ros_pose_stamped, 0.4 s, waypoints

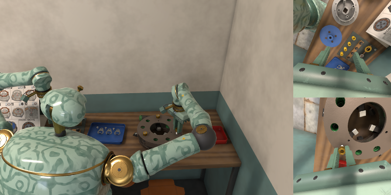R 537 -372 126, 0 0 -100, 65 76 0, 18. L 359 200 205, 0 0 -100, 77 64 0, 66. Base. Camera -513 -494 991, 81 22 -55, 27 -96 2
right_pose: {position: {x: 0.5368, y: -0.3716, z: 0.1265}, orientation: {x: -0.346, y: -0.938, z: 0.002, w: 0.002}}
right_gripper: {position: 0.0182}
left_pose: {position: {x: 0.3585, y: 0.2003, z: 0.2053}, orientation: {x: 0.424, y: 0.906, z: 0.000, w: 0.002}}
left_gripper: {position: 0.0665}
base: {forward: 0.0000, left: 0.0000, turn_left: 0.000}

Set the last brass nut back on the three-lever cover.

right_pose: {position: {x: 0.5370, y: -0.3713, z: 0.1156}, orientation: {x: -0.343, y: -0.939, z: -0.002, w: 0.003}}
right_gripper: {position: 0.0002}
left_pose: {position: {x: 0.3586, y: 0.2002, z: 0.2053}, orientation: {x: 0.424, y: 0.906, z: 0.000, w: 0.002}}
